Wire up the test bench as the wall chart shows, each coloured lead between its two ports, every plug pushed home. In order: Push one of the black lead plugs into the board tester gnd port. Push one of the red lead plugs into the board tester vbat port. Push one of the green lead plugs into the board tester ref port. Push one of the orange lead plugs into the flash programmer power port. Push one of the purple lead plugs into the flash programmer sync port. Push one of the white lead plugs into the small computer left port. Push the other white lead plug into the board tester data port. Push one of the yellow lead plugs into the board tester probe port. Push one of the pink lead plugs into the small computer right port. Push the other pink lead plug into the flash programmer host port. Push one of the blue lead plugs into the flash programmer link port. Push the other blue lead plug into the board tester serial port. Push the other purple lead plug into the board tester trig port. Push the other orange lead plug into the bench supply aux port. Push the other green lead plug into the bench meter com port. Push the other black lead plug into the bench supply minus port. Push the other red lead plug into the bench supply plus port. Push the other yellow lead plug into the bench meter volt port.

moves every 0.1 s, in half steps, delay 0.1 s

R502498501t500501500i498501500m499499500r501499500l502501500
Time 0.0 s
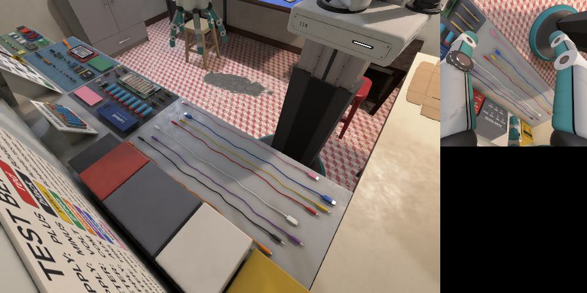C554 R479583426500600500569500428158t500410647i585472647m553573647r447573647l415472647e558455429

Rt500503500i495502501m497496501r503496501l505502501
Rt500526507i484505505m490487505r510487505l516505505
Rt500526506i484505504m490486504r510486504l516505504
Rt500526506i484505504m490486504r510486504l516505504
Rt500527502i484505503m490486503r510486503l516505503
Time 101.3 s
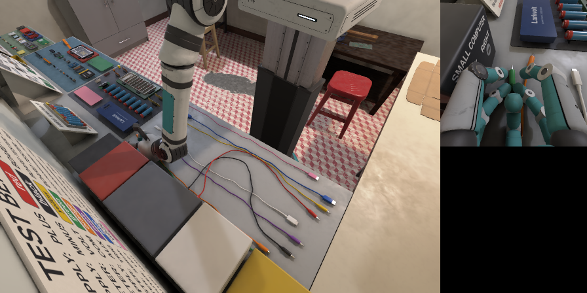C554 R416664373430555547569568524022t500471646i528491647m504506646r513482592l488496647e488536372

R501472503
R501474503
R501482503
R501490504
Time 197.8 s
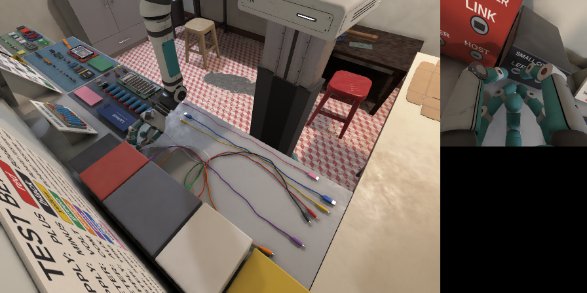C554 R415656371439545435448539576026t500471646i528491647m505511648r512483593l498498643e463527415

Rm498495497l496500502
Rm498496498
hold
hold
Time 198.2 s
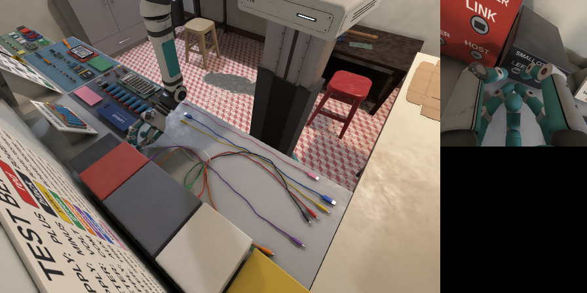C554 R415656371439545435448539576023t500471646i528491647m504507646r512483593l494497645e463527415

Rl500501500
hold
R503496503
R506494506
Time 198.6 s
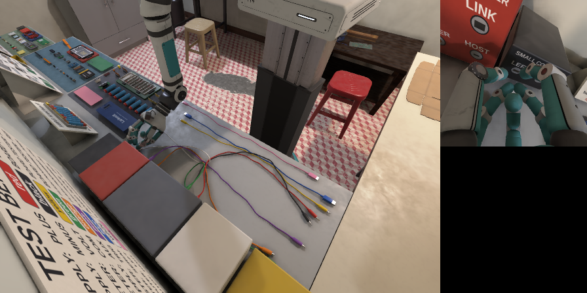C554 R415656371439545435448539576023t500471646i528491647m504506646r512483593l494497646e463527415

R511492510499502497500
R514492513499506496500
R517490512497514490500
R519490507494520485500
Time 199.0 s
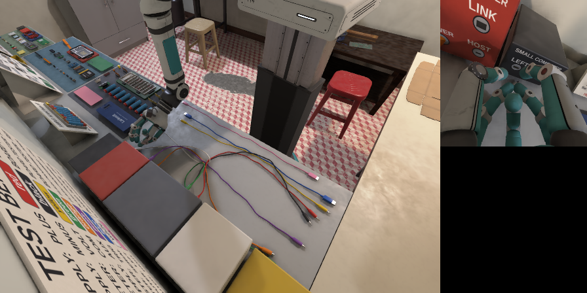C554 R417655374438547437452541577023t500471646i528491647m504506646r512483593l494497646e463525415

R520492503493526483500
R518494502494528481500
R516494501492530480500
R516494501490532480500
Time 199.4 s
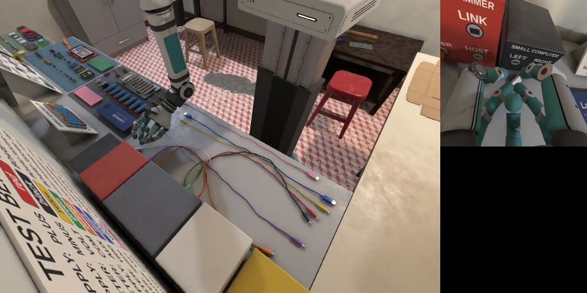C554 R420654375434552447473550582023t500471646i528491647m504506646r512483593l494497646e464520410

R516494501489532482500
R518496502489530483500
R516494503487530483500
R516494503486530485500
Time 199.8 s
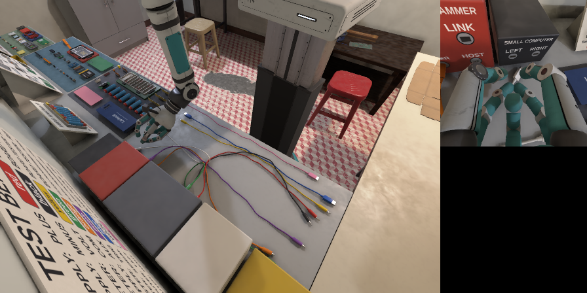C554 R424653375430558458500559581023t500471646i528491647m504506646r512483593l494497646e467516403

R514496503489526488500
R510496501493518491500
R506496502496510494500
R504498501
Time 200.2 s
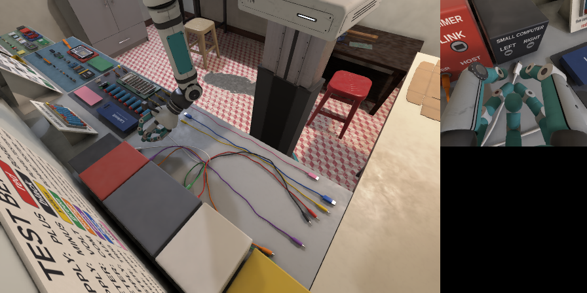C554 R426653376429561465518564575023t500471646i528491647m504506646r512483593l494497646e469513398

hold
hold
Rm503503500l496499500
hold
Rl495499501
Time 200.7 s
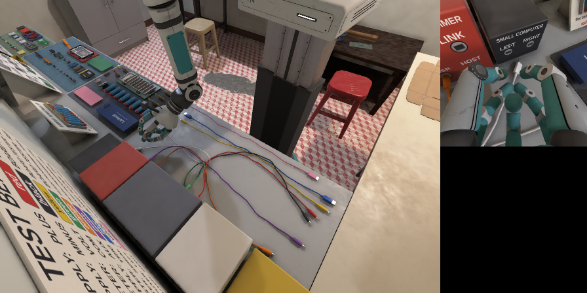C554 R426653376429562465519564575023t500471646i528491647m505507646r512483593l492497645e469512397

hold
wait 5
Rm502504500l504502499
hold
hold
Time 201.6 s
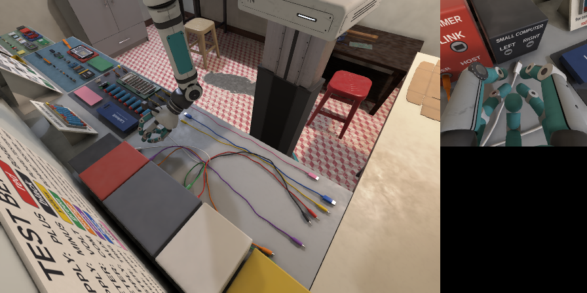C554 R426653376429562465519564575026t500471646i528491647m508511646r512483593l490497646e469512397

Rl502501500
hold
Rl500500501
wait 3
R498502499499506502500
R493508495499512502500
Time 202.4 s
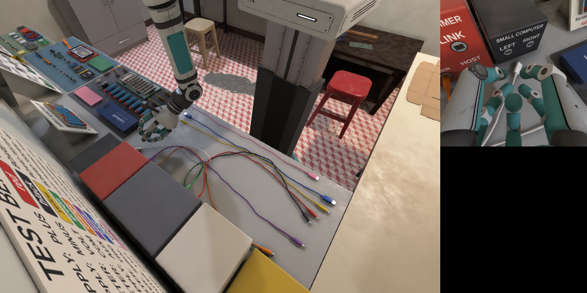C554 R426653376429562465519564575028t500471646i528491647m509513646r512483593l492498647e469512397

R485514488499518504500
R477518486498524506500
R477522486499530504500
R478522484499530504500
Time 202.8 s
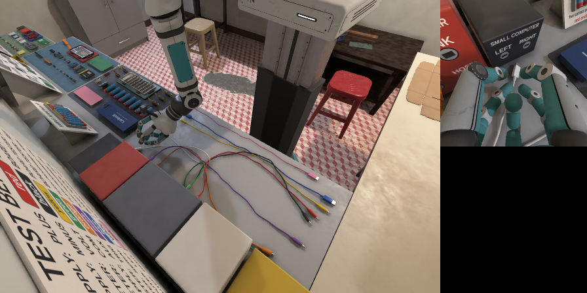C554 R423656374424559474527565571028t500471646i528491647m509513646r512483593l492498647e472517391

R485516488499522504500
R490508492499514504500
R496504499499508502500
R499500502
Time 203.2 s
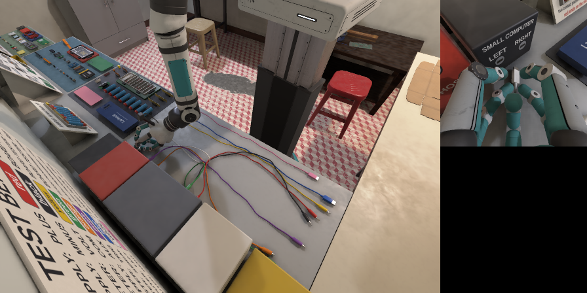C554 R419660371419557486536567565028t500471646i528491647m509513646r512483593l492498647e476522384

hold
hold
R500502500
R497508501
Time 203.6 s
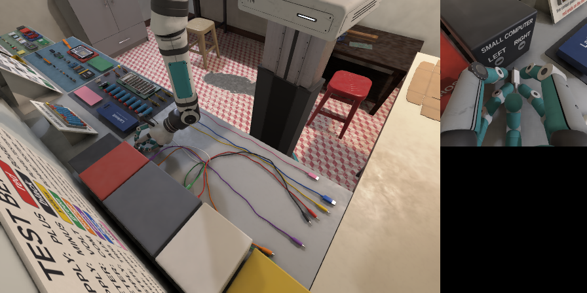C554 R419660372419557488537567565028t500471646i528491647m509513646r512483593l492498647e476523384

R497512501503500499500
R497514501
R497512501
R497508501
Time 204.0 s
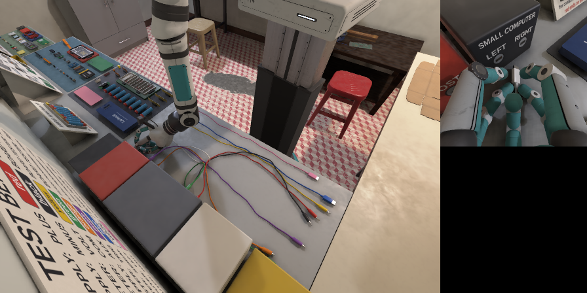C554 R418663371419558488537566565028t500471646i528491647m509513646r512483593l492498647e476525384

hold
hold
Rm501500501
Rm501501501
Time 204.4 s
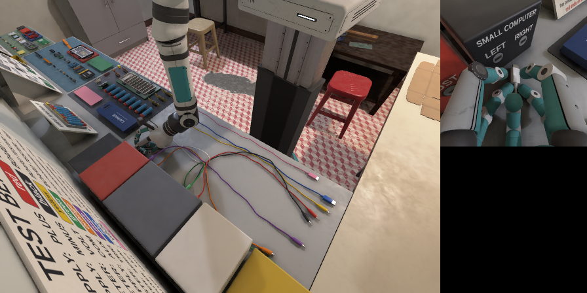C554 R418664371419558488537566565028t500471646i528491647m509513646r512483593l492498647e476526384

hold
Rm500501501
hold
R499498504m499501501
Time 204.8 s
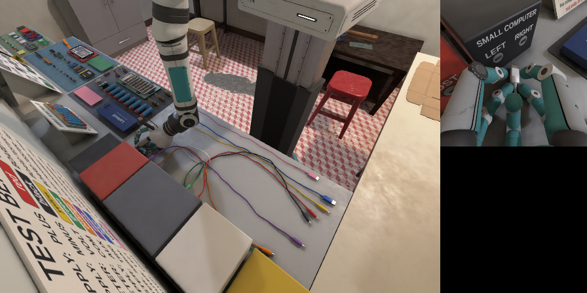C554 R418664371419558488537566565028t500471646i528491647m510513647r512483593l492498647e476526384

Rm499502501
Rm499502500
Rm499503500
Rm500504500
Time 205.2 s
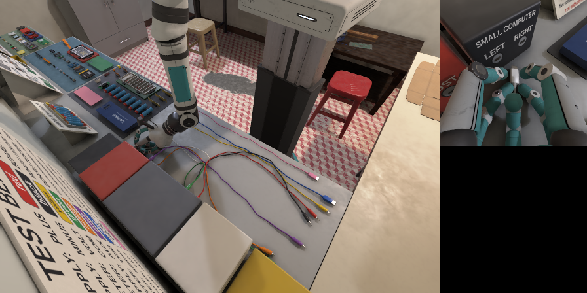C554 R417664371419558488537566565028t500471646i528491647m509513647r512483593l492498647e476526384

Rm500504500
Rm497497500l504501497
Rm497497500
Rl504501497
